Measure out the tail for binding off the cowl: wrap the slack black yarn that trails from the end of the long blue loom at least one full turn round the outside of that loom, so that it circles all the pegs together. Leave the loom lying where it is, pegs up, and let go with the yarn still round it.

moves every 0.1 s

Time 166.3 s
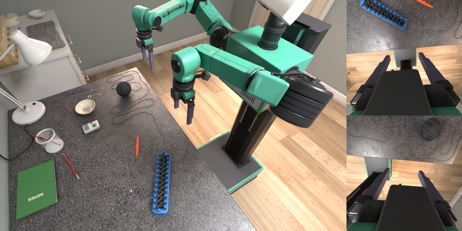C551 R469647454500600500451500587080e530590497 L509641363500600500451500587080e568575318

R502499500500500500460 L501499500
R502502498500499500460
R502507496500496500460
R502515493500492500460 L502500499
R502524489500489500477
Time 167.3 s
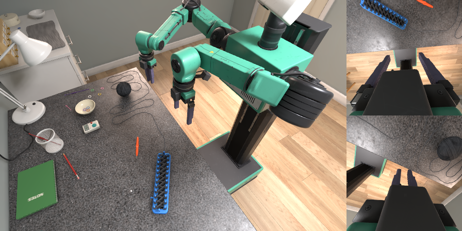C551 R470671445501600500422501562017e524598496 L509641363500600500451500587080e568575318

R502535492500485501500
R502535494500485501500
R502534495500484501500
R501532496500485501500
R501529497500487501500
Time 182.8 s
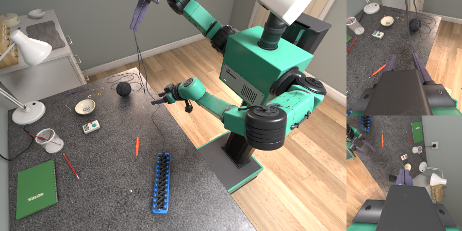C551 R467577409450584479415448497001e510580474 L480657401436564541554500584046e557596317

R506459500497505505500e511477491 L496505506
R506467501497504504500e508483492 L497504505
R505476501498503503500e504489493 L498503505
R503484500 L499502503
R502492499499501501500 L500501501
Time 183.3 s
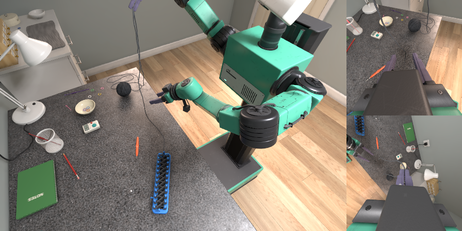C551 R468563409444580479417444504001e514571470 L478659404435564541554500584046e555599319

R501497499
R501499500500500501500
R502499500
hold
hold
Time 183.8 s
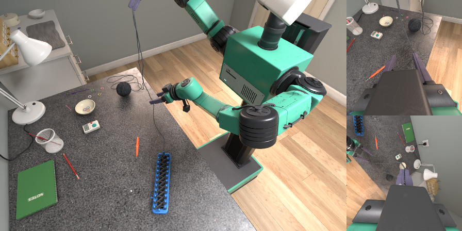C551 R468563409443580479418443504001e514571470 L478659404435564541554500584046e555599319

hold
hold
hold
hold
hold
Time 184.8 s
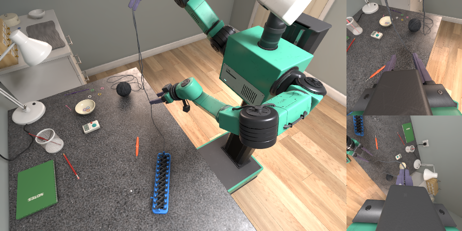C551 R468563409443580479418443504001e514571470 L478659404435564541554500584046e555599319

hold
hold
hold
hold
hold
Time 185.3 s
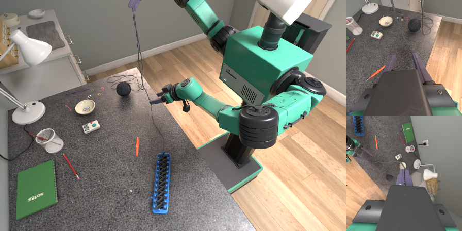C551 R468563409443580479418443504001e514571470 L478659404435564541554500584046e555599319

hold
hold
hold
hold
hold
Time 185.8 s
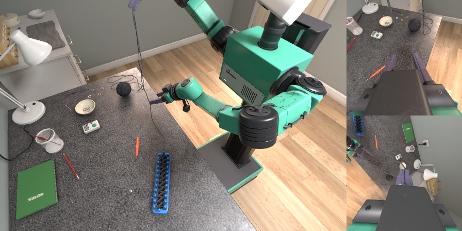C551 R468563409443580479418443504001e514571470 L478659404435564541554500584046e555599319

hold
hold
hold
hold
hold
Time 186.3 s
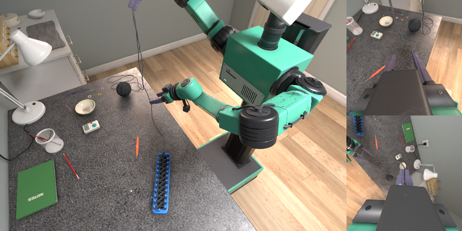C551 R468563409443580479418443504001e514571470 L478659404435564541554500584046e555599319

hold
hold
L501500500
L498503505
L495507511
L491512516
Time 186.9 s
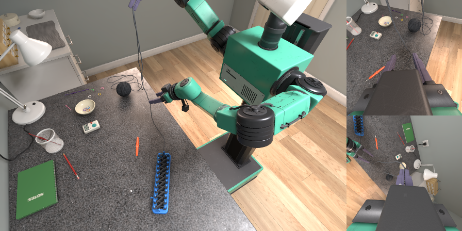C551 R468563409443580479418443504001e514571470 L476661406436564541554500584046e553601322

L487516520
L485518520
L486517517
L489513510
L493508504
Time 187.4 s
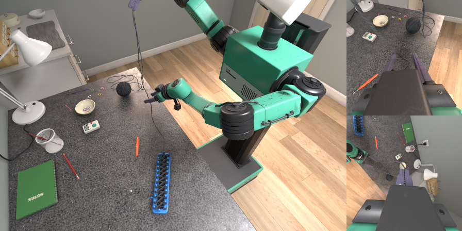C551 R468563410443580479418443504001e514571470 L468671416436564541554500584046e547609332

L497503501
hold
hold
L502499499500500500460
L502499499500500500460e499496501
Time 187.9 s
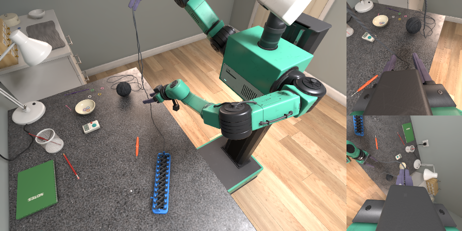C551 R468563409443580479418443504001e514571470 L467672416436564541554500584046e546610333

L501499499500500500460
L501499500500500500472
hold
hold
hold
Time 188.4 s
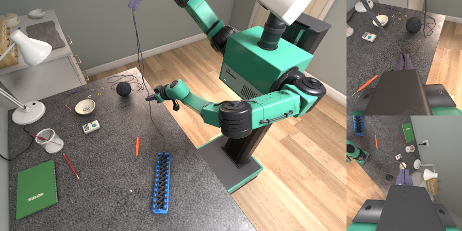C551 R468563409443580479418443504001e514571470 L467672416436564541554500584002e546609333

hold
R502501500 L501501494499500500500
R503504500 L500503487498501500500
R504508500500500499500 L500507475495501500500
R504512499500501498500 L499512464491501500500
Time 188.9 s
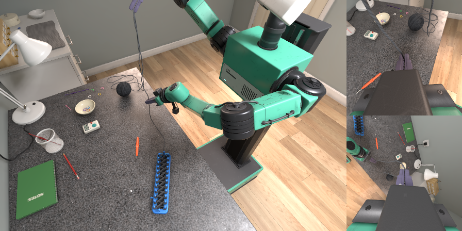C551 R469565410444580479418443505001e513572471 L467674410436566539555504584002e547608331

R505517499500501498500 L499514455489502499500
R507522500500501497500 L499515449488502499500e506482490
R508525500500501496500 L498515447487502499500e506484491
R508526500501502496500 L498515446486502499500e507493489
R510529499501502496500 L499514446486503498500e508499487
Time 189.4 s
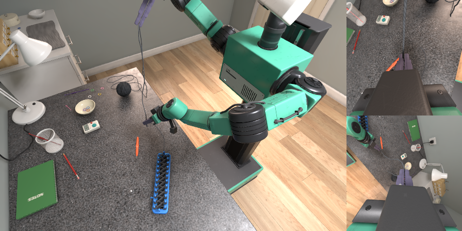C551 R471578410447583481415448507001e512578476 L465682383438574525558522578002e551602324

R512531497500502495500 L499513446486503498500e508503487
R514533496500502494500 L499513446485503498500e508504488
R516536496501502493500 L500513446484504498500e508509488
R516539493502502492500 L500512446484504498500e508509489
R516540490502503492500 L500511446485504498500e509511488
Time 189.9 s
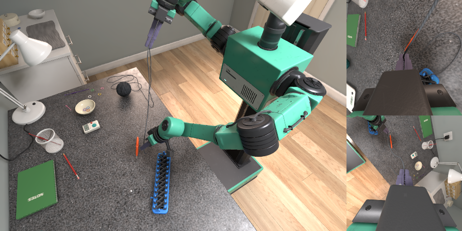C551 R478598407456589484410457510001e512584479 L464690353443581508565540565002e556605316

R514539488501503492500 L499509445485505497500e508515490
R512539485501503492500e496505498 L499508445486505497500e508514491
R510539482501504492500e492500491 L499507445486505498500e507512493
R510538479501504492500e489499486 L498505445487505498500e504510496
R510539475501503492500e488499482 L499505445487505497500e503510498
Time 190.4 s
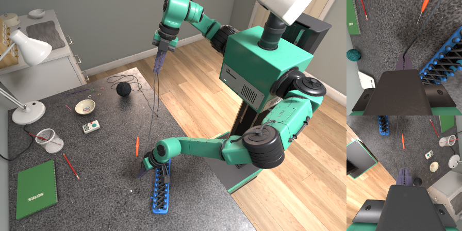C551 R484620398469595489405471516001e508585476 L463695322447584491573551546002e560612312

R510539473501504492500 L502505445487506496500e502509499
R511539472501504492500 L506503446487507496500
R513538471501504493500 L511503448487507497500e506508494
R514535470501504493500 L516503449487507496500e511509492
R515532471501505493500 L520502451488508496500e511504491
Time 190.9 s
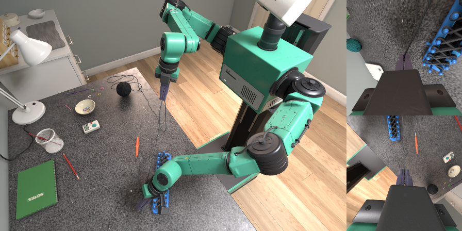C551 R490642383484599495404485522001e501585460 L467698292451584477581553523002e564616309

R516529479501505493500 L528501461491509496500e521501485
R517525489500505494500 L535500472493509497500e530499480
R518525500500506494500 L541501486494509497500
R518528510501505494500 L543501497495509498500
R515533518502504494500 L540505506496508498500
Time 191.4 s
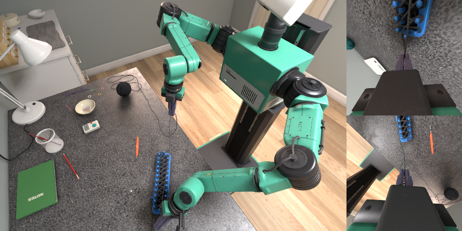C551 R499658378496600498405496532001e497589453 L486699279452584474586550501002e581614298

R512536522503504494500 L533507511497507497500
R508538523505503494500 L523509513497506497500e519509496
R505540523506502494500 L514509514497505498500e511510498
R502541520504501495500e498516504 L508506513
R500542518e499514506 L505502513500501500526
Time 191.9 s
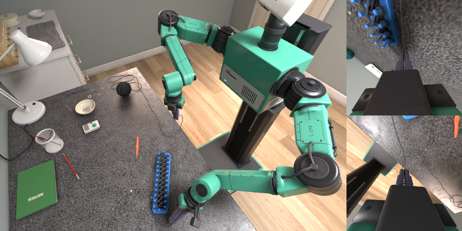C551 R503680390507600507407504537001e496598457 L497703285452584474588547490002e591617295

R498542516497500499500 L503500511500501500500
R496540514494500500500 L502500510
R487529510490500504500
R478517506488500507500e510518529 L501499503e499500500
R474509501487501509500 L502499501
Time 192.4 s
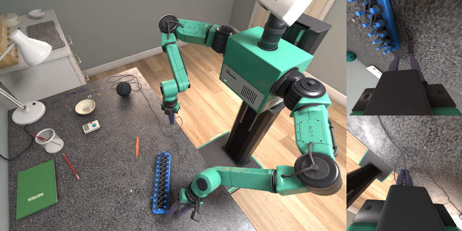C551 R497699396504600494407506536001e498608467 L498703289452584474588547489028e592617295

R472505498487501511500
R472503494487501512500
R471502490488501512500e508512512 L501498500
R471501484488500512500 L501494500
R471501477488501512500 L501489500
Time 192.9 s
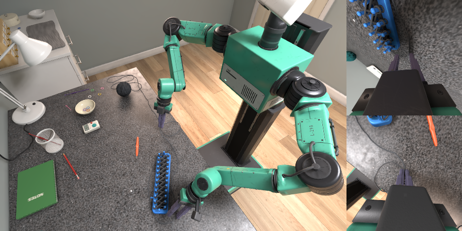C551 R482701392484595472407495537001e503614475 L498702289452584474588547489028e592616295

R472500468487501512500 L501485499
R474500462488501511500 L501483498
R477499458489501510500 L502481498
R480499455491500508500 L502480498
R483499454494500506500e489510463 L502479498
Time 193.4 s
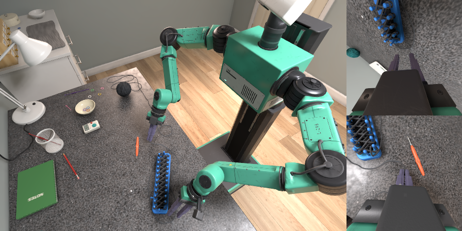C551 R468703371468583455409486540001e499621464 L499693288452584474588547489028e595612294

R486500454 L502480498
R490500454 L501481498
R494500453 L501481498
R498501453499500501500 L501482498
R501501454 L501483498500500500540
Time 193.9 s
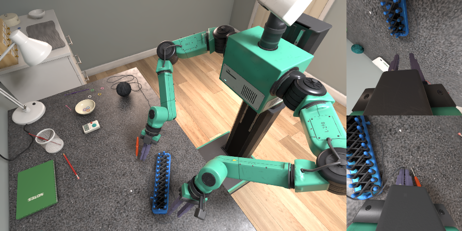C551 R463705346466582453410485540001e496625441 L499682286452584474588547489028e598609294

R503500455 L500483497500500500540
R505498455e511505456 L500484497500500500540
R507497460499501500500e512502460 L500486498500500500540
R508496467e513502466 L500489499500500499516
R506496477e511502476 L500491499
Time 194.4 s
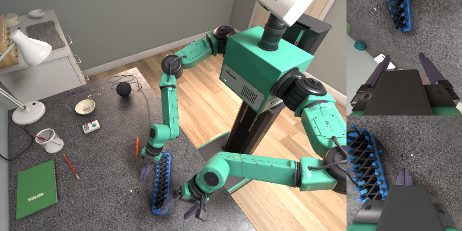C551 R465705324465581453410485540001e501628419 L499675284452584475588547489080e600606293

R504497487 L500494500
R503498494
hold
hold
L501499501
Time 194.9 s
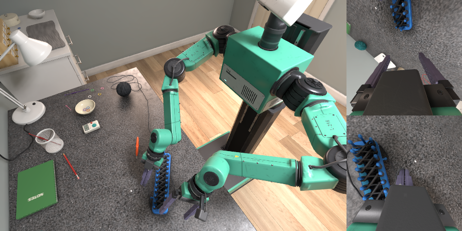C551 R466705320465581453410485541001e503628416 L499674284452584474588547489080e600606294

hold
hold
R500499502 L500499502
R499500503 L500498503
hold
hold
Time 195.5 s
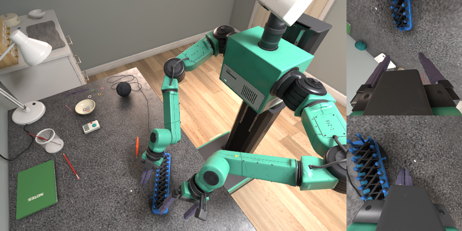C551 R466705320465581453410485541001e503629416 L499673284452584474588546489080e600605294

hold
R501498501500500500532
hold
hold
hold
hold
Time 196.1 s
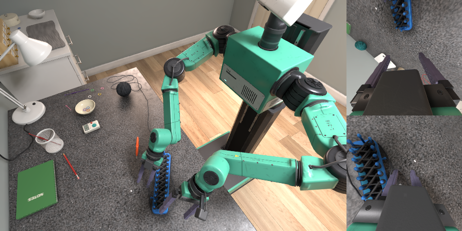C551 R466705320465581453410485541033e503628416 L499673284452584475588547489080e600605294

hold
R501499502
R503495505
R505489508
R509479513
R512470518
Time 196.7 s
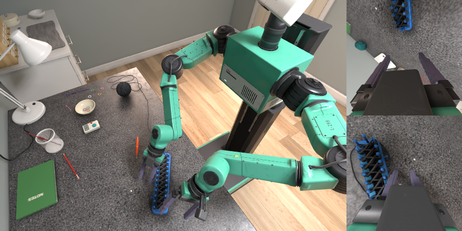C551 R468700323465581453410485541033e500626421 L499673284452584475588547489080e600605294

R515462522e486478527
R517458524500500500540e488476528
R517458524500500500540e491477527
R515460521500500500540e494479523
R512470516501500500534
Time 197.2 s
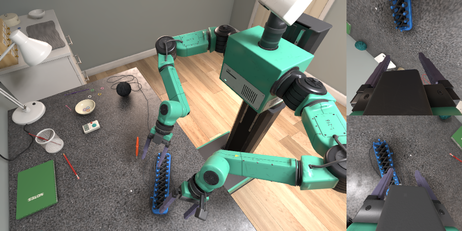C551 R477678335464580452410485541073e494614436 L499673284452584475588547489080e600605294

R508481510
R504491505
hold
R500499501
hold
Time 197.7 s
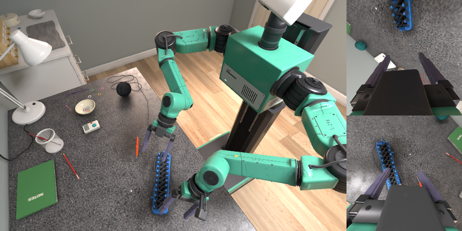C551 R479673337465581453410484541079e494611439 L499673284452584475588546489080e600605294

L501499501
R501499501
hold
hold
hold
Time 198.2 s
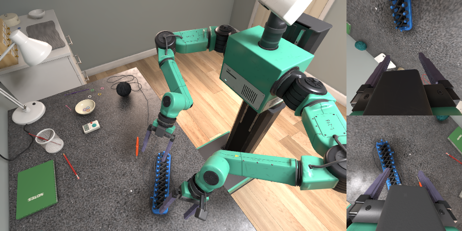C551 R479673337465581453410484541079e494611439 L499673284452584474588547489080e600605294

hold
hold
hold
hold
hold
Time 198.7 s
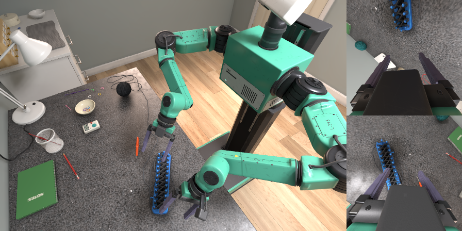C551 R479673337465581453410484541079e494611439 L499673284452584474588547489080e600605294

done
